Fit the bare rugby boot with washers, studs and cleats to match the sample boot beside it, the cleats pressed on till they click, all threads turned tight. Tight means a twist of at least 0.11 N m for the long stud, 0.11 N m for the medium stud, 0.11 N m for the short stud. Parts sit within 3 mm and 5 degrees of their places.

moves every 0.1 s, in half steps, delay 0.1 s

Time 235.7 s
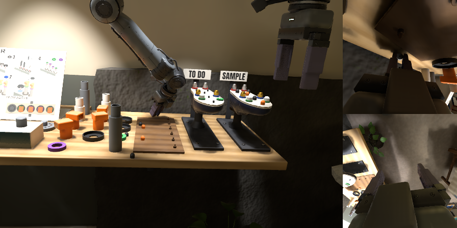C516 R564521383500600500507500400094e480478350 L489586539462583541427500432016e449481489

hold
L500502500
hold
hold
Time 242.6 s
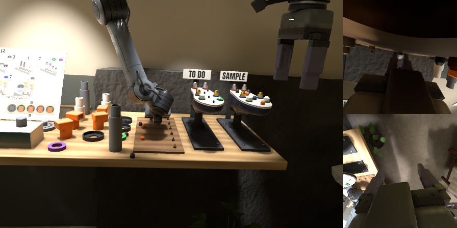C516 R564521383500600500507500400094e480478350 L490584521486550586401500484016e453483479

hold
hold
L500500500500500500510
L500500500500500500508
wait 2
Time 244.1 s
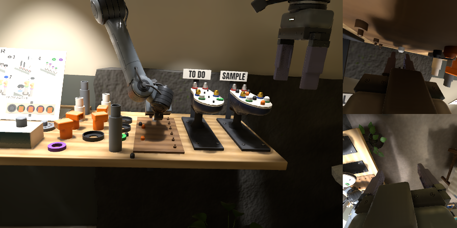C516 R564521383500600500507500400094e480478350 L491580518487553584402505481024e451482483

L499494499480474460500
L499498499478470457500
L501498501478466457500
L501498501478464460500
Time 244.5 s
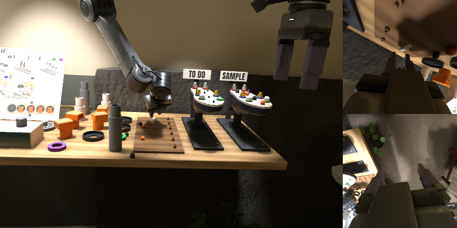C516 R564521383500600500507500400094e480478350 L491579517488569571413528459024e440481490

L500498500476462465500
L500500500476460465500
L501500501476460467500
L500498500476458470500
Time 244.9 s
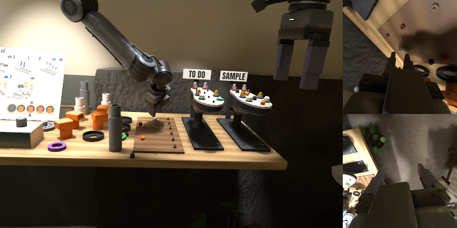C516 R564521383500600500507500400094e480478350 L491579517491584554440539430024e427482486

L500498503476456473500
L500498503475454474500
L499498501475454477500
L499498501475452480500
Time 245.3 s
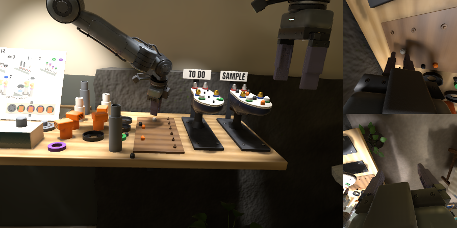C516 R564521383500600500507500400094e480478350 L491578518494594533476531408024e421484473

L501498501475452483500
L500498503475454486500
L499498504476458490500
L499502501479464493500
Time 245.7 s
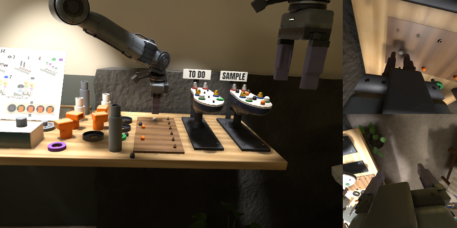C516 R564521383500600500507500400094e480478350 L491578518498599512513513402024e428486459

L500504500482470496500
L499508499489480497500
L500508500496490499500
hold
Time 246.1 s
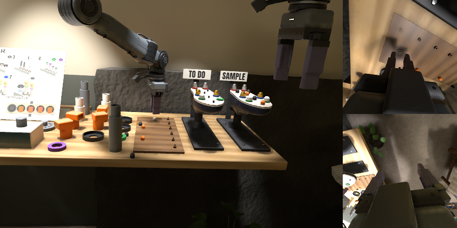C516 R564521383500600500507500400094e480478350 L491579518500600501533501405024e437486455

L500502500
hold
hold
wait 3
L499508501
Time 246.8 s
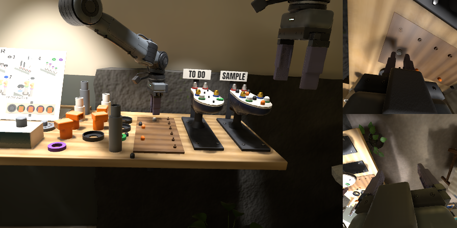C516 R564521383500600500507500400094e480478350 L491579518500600501533501406024e438486455

L499518501499500501500
L501522501497498500500
L501524501
L501520501
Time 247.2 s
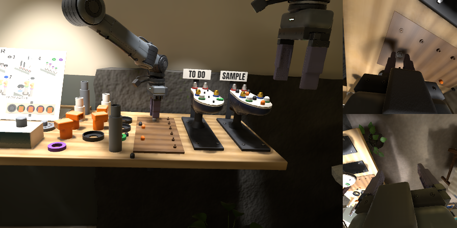C516 R564521383500600500507500400094e480478350 L491583518500600499534500406024e439486457

L499516501
L500510500
L500506500
L500504500
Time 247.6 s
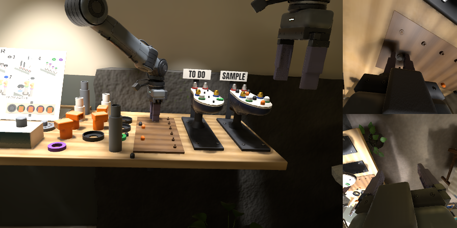C516 R564521383500600500507500400094e480478350 L491587518500600499534500406024e441486458

hold
hold
L500500500500500500485
hold
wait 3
